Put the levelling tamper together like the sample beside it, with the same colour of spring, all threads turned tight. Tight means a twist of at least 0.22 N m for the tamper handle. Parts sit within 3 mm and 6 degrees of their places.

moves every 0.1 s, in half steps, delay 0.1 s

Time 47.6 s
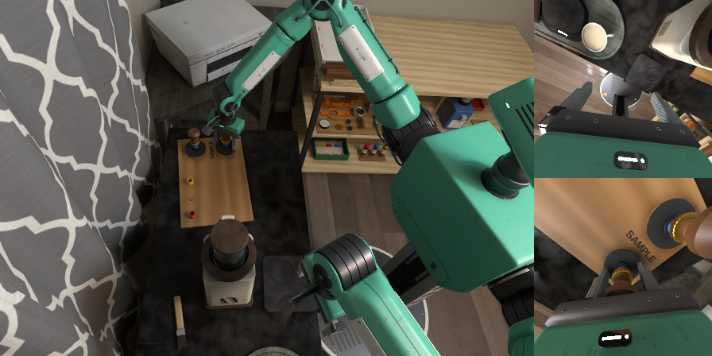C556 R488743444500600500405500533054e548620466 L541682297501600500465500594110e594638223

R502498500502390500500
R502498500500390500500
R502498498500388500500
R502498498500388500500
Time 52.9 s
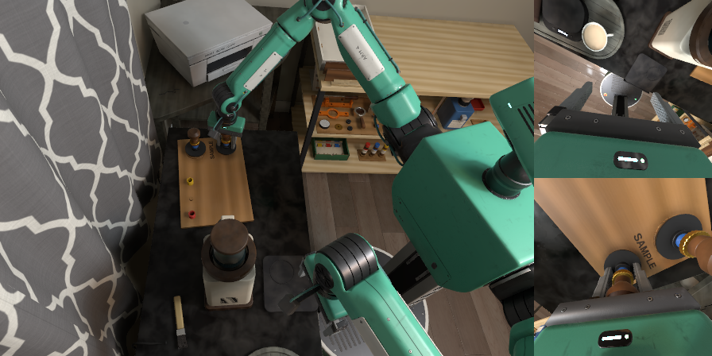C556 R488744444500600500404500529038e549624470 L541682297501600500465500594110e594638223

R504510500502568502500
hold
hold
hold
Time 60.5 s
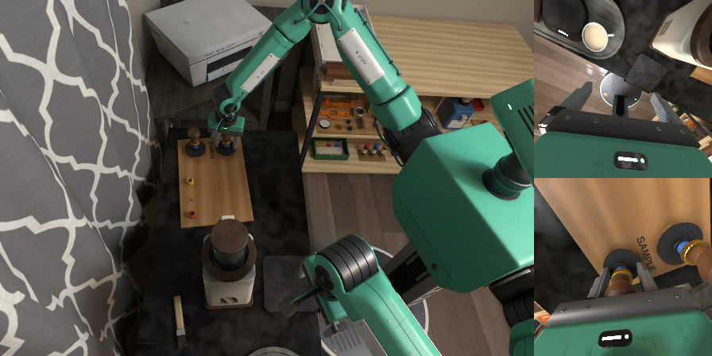C556 R487744444500600500400500510060e546619462 L541683297501600500465500594110e594639223

R508450500e527488521
R506422498e537476520
R504404498e543468516
R506396500e553476529
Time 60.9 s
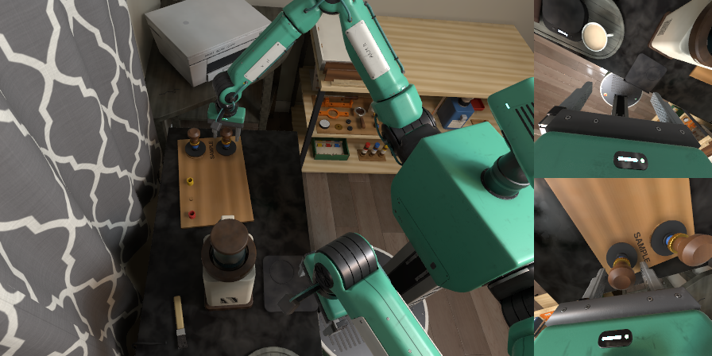C556 R488732444499600500401499511062e552615465 L541682297500600500465500594110e594638223

R514398505e557480531
R533408516e565474523
R553420527e573472523
R563440529e574492540
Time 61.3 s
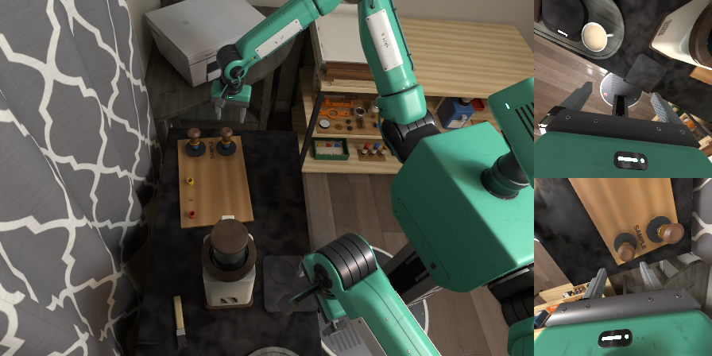C556 R492711447499600500401499511062e567608471 L541682297501600500465500594110e594639223

R559458527e564504541
R543476522e543502524
R527486513e524498509
R514492505e508498502
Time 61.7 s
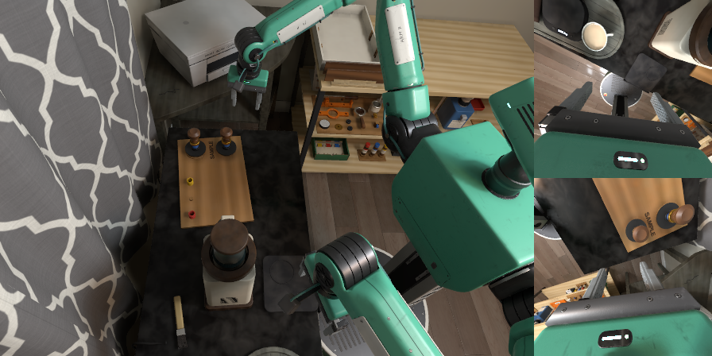C556 R503703452499600500401499511062e582607479 L541682298501600500465500594110e594638223

Re498500500
hold
hold
hold
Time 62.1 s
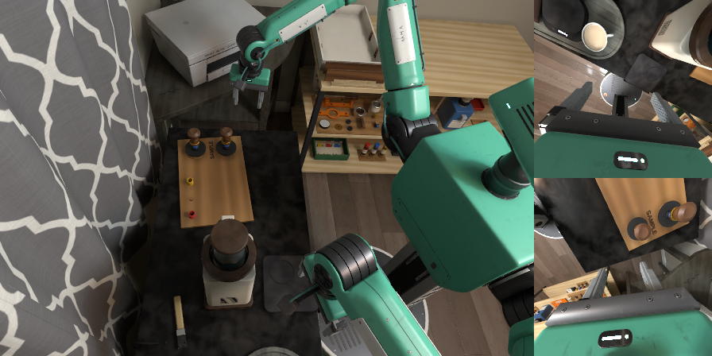C556 R504703452500600500401500511062e584607479 L541682297501600500465500594110e594638223

hold
hold
hold
hold
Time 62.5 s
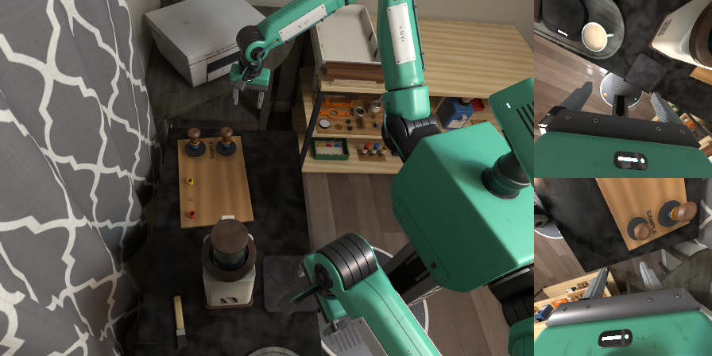C556 R504703452500600500401500511062e583607479 L541682297501600500465500594110e594638223

hold
hold
hold
hold
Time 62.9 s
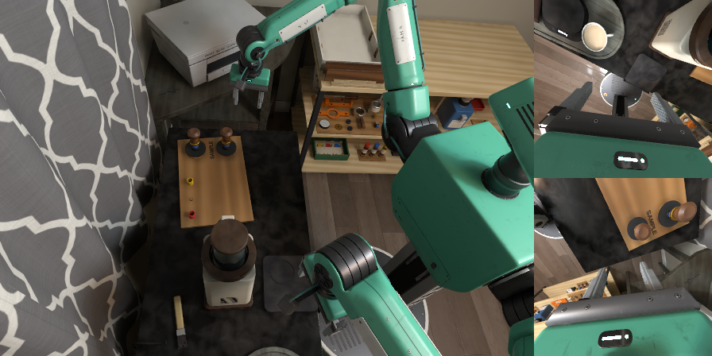C556 R504703452500600500401500511062e583607479 L541682297501600500465500594110e594638223

done
